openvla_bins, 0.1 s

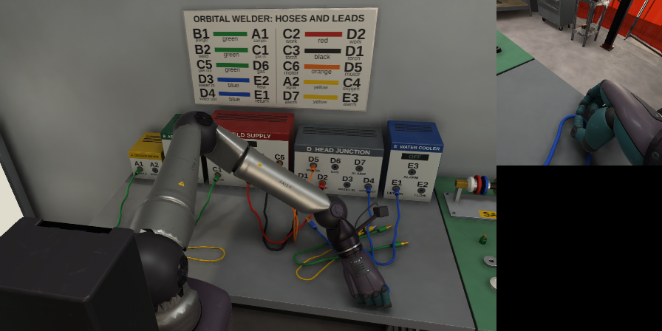R 309 308 924, 45 73 52, 14 52 -85, 0, tips 18 36 107, 19 51 109, 7 45 63, -10 43 56, -22 41 51. Base. Camera 761, -5 -85 -53

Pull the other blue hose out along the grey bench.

128 128 128 128 128 128 21 128 125 129 128 134 129 128 129 131 128 127 132 128 127 131 128 128 128
